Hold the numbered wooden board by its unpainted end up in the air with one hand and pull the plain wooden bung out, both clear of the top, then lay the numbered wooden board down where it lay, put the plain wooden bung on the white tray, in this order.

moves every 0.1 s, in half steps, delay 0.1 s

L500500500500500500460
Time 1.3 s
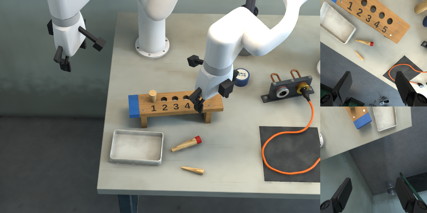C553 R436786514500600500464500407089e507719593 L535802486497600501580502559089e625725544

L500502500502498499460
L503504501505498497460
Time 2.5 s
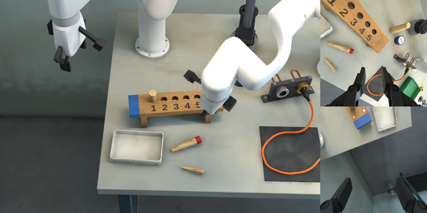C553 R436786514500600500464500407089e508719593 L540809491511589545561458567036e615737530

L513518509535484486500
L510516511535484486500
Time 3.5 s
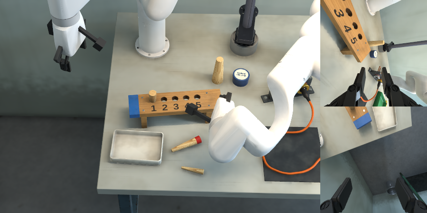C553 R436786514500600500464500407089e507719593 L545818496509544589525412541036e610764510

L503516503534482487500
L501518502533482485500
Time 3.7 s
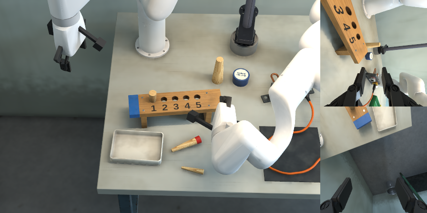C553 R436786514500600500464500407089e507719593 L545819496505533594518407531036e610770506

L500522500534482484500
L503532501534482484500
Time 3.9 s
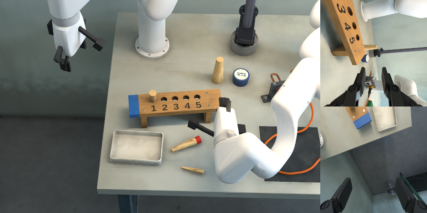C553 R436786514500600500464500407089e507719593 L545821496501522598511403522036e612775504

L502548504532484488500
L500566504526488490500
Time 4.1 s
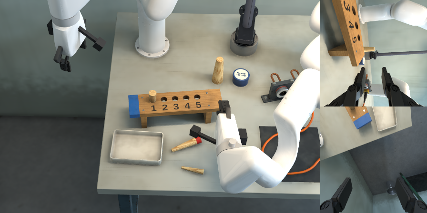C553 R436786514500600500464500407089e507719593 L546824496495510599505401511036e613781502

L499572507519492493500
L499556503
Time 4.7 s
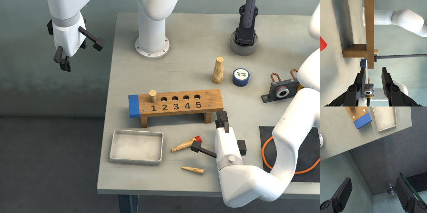C553 R436786514500600500464500407089e507719593 L546838498491499600500400499036e614795501

hold
L498502514
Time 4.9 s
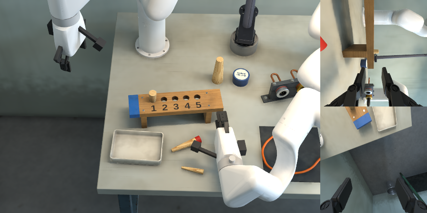C553 R436786514500600500464500407089e507719593 L546838497491500600500400500036e614795501

L495502533
L493502552498498501500
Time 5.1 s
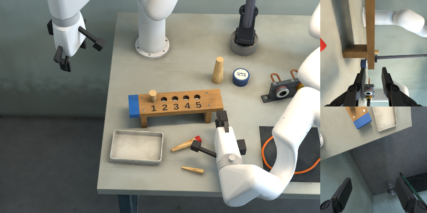C553 R436786514500600500464500407089e507719593 L545838499491500600500400500036e614793501

L495506562e491420513
L496506563e489430518
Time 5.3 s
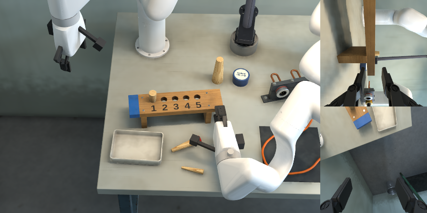C553 R436786514500600500464500407089e507719593 L545839505490500599500400500036e613786501

L495504562
L497502546
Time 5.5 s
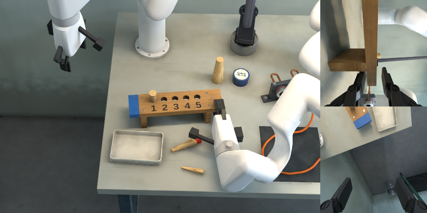C553 R436786514500600500464500407089e507719593 L544839512490500599500400500036e612779503

L497502532
L498500519
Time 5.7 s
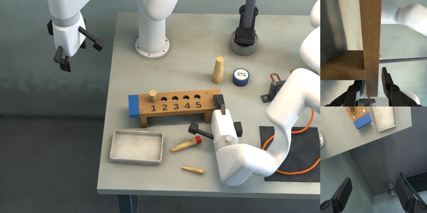C553 R436786514500600500464500407089e507719593 L544840516490500599500400500036e612774504

hold
hold
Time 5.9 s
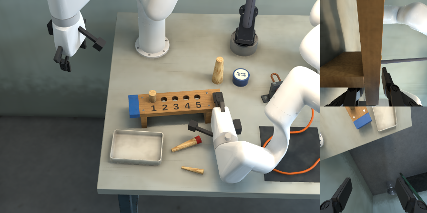C553 R436786514500600500464500407089e507719593 L544840518490500599500400500036e611773505

L500502500
hold
hold
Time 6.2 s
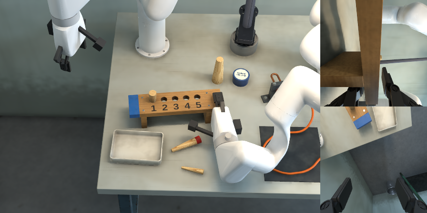C553 R436786514500600500464500407089e507719593 L544840518490500599500400500036e611772505

R518498501500504500460 L500500500500500500464
R538496502500508500460
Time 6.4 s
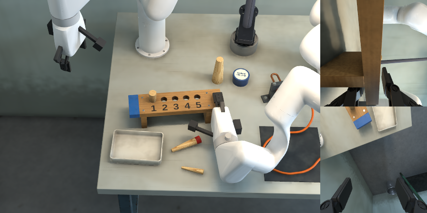C553 R436786514500600500464500407089e507719593 L544840518490500599500400500036e611772505

R564494501500512500460
R583494503500516500460
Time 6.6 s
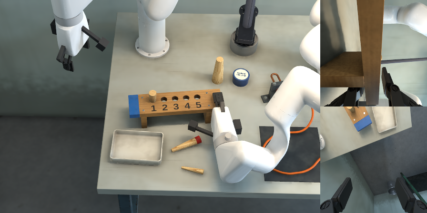C553 R439785514500600500461500408087e510719594 L544840518490500599500400500034e611772505

R598492501500518500464e565526527
R600490502500520500500e565530527 L500496500
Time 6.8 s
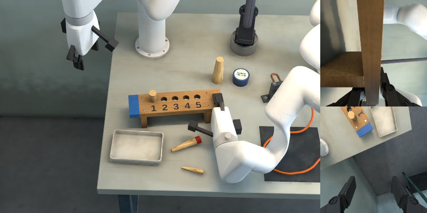C553 R447785514500600500456500410072e515721597 L544840518490500599500400500020e611772505

R601492504502520499500e557530529 L500484500
R604490505500520500500e553532533 L499468498
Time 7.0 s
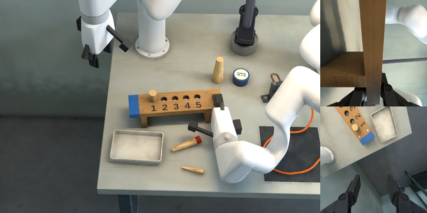C553 R457784515500600500450500413054e522724599 L544840518490500599500400500018e611772505

R601492504501520497500e546532532 L497450499
R601494504499520498500e540532530 L497438499
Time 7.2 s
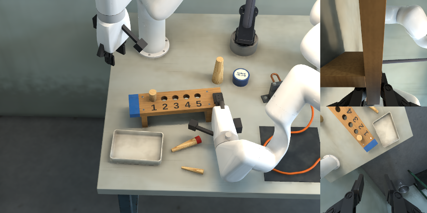C553 R468783515499600500444499417044e528727603 L544837518490500599498400500018e612771506

R596508502501520497500e536532530 L498434501501500506500
R587524502502516499500e532532527 L500438500
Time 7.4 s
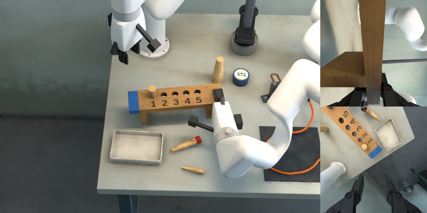C553 R478782515500600500438499422044e533731606 L544831518490501599498400501017e613766506

R557548504502512499500e523524520 L500450500
R534562502500506500500e517518517 L501464502
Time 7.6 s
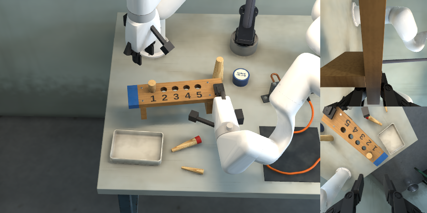C553 R488784515500600500433500426044e536734609 L544825518489501599499400501017e614762507

R510558502e508510507 L500480500
R504538500499500498500e503504503
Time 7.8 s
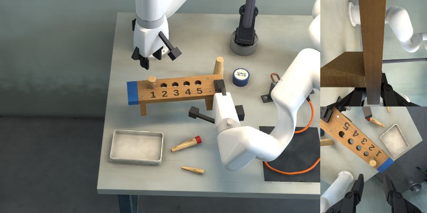C553 R492791516499600501431500428044e538736611 L544821518490501599499400501017e615760508

R500520500
L500498500
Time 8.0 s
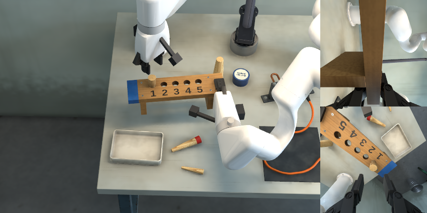C553 R492795516500600500431500428044e539737611 L544820518490500599499400500017e615760508

hold
L500498500501500506500
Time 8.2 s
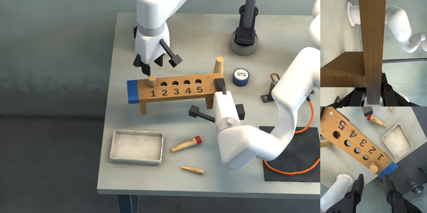C553 R492796516500600500431500428044e539737611 L544820518490500599499400500017e615760508

hold
hold
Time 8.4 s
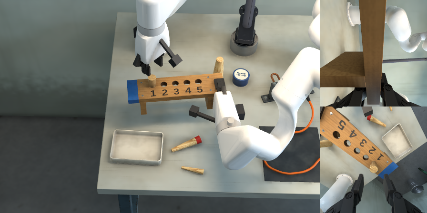C553 R492796516500600500431500428044e539737611 L544820518490500599500400500017e615760508

R500518500
R500538500499500498500
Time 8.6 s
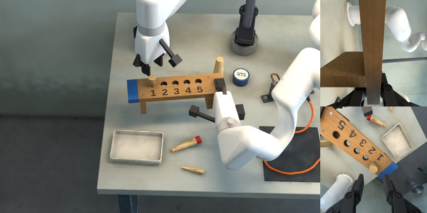C553 R492796516500600500431500428044e539737611 L544820518490500599500400500017e615760508

R501554502499500498500
R501554502497500499500e505506502
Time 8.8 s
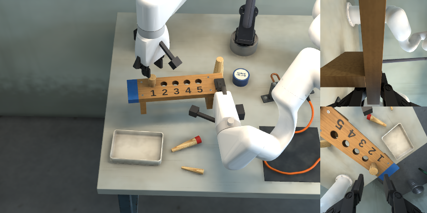C553 R492800516500600500431500428044e539737611 L544820518490500599500400500017e615760508

R501548502
R500536500
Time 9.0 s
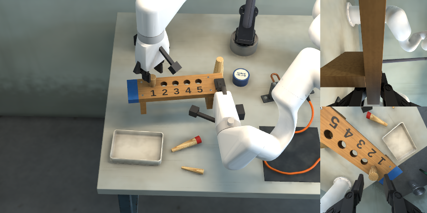C553 R492805516501600500431500428044e539737611 L544820518490500599500400500017e615760508

R500520500
hold
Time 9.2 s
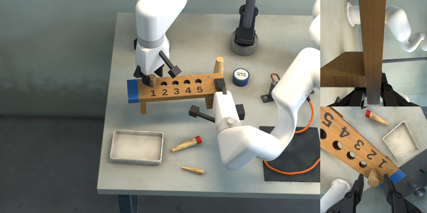C553 R492809516501600499431500428044e539737611 L544820518490500599500400500017e615760508

hold
hold
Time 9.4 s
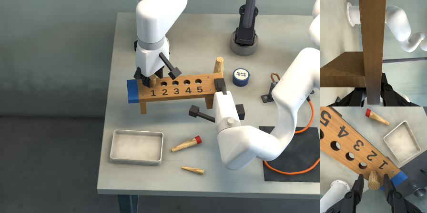C553 R492810516501600499431500428044e539737611 L544820518490500599500400500017e615760508

R500500500500500500460
R500500500500500500460
R500500500500500500460
hold
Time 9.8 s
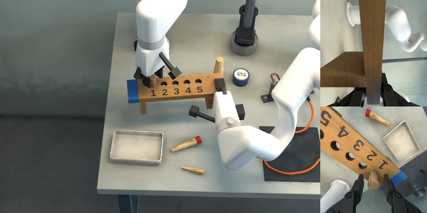C553 R492810516501600499431500428044e539737612 L544820518490500599500400500017e615760508

R500498500500500500460
hold
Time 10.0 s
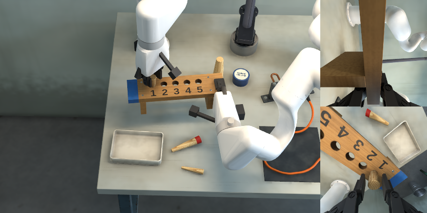C553 R492810516501600499431500428033e539737612 L544820518490500599500400500017e615760508

hold
hold
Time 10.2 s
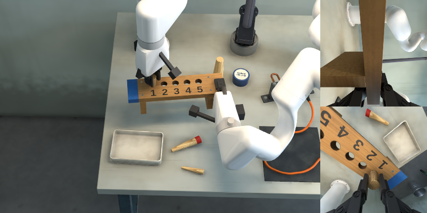C553 R492810516501600499431500428024e539737612 L544820518490500599500400500017e615760508

hold
R502488499500500504500
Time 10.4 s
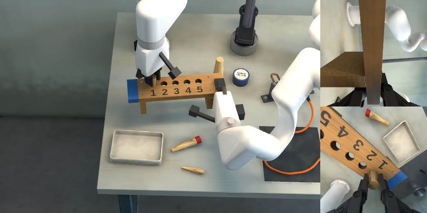C553 R492810516501600499431500428023e539737612 L544820518490500599500400500017e615760508

R502476499500500509500
R497470499
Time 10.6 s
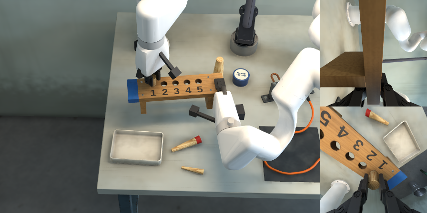C553 R492809516500600499431499428023e539737612 L544820518490500599501400500017e615760508

R493474499
R506482499499500507500e513516509
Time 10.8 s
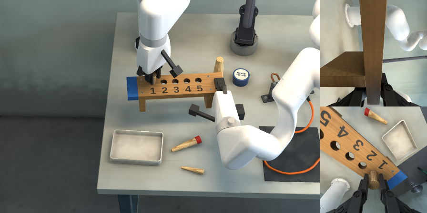C553 R492807516497600499431497428023e540738613 L543820518490499599504400500017e615760508

R521488502497500512500e523530520
R506490499497500503500
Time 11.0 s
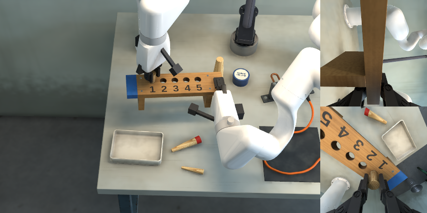C553 R492806516496600499431496428023e541739613 L543819518490499599505400500017e615760508

R485496496500500491500
R495496498500500496500
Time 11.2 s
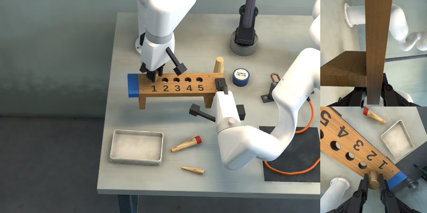C553 R493805516492600498431493428023e542742615 L544820518490499599505400500018e615760508

R518494501498500510500
R515492500498492510500
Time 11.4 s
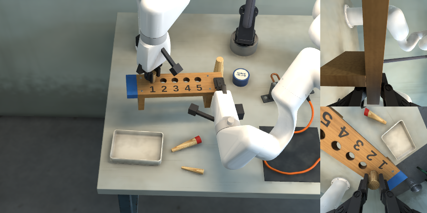C553 R492805516496600499431496428023e541739613 L543819518490499599505400500018e615760508

R499496498502484499500
R493496499504474494500e484480494
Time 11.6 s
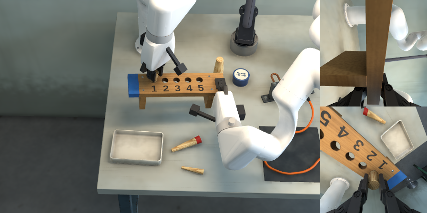C553 R494805516491600498432492427023e542742615 L544820518490499599505400500018e615760508

R497494499503468497500e485486500
R500494500503464501500e485488507
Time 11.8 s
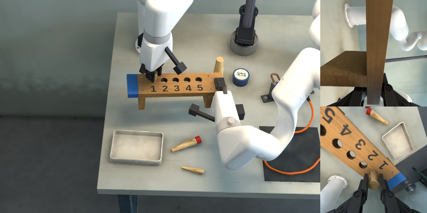C553 R493805516493600498438495422023e540739615 L544820518490499599504400500018e615760508

R500494500503464501500e484488508
R500496500503464501500
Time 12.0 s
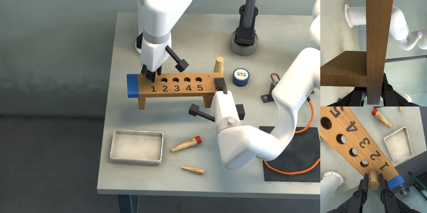C553 R493805516493600498448495415023e539738615 L544820518489499599505400500018e615760508

R502494499503464501500
R502494499503464501500
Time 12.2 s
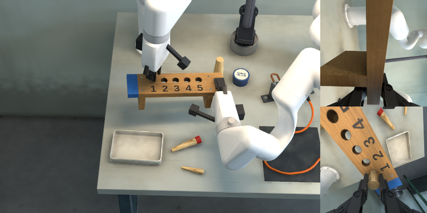C553 R493804516493600498459496409023e537737616 L544820518489499599505400500018e615760508

R500494500503466501500
R500494500501466502500e487494506
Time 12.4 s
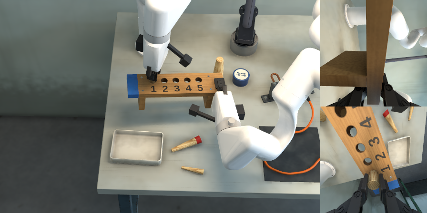C553 R493804516493600498471497404023e535735617 L544820518489499599505400500018e615760508

R500494500501466502500e490494507 L501502502499500494500
R500494500503464501500e487492506
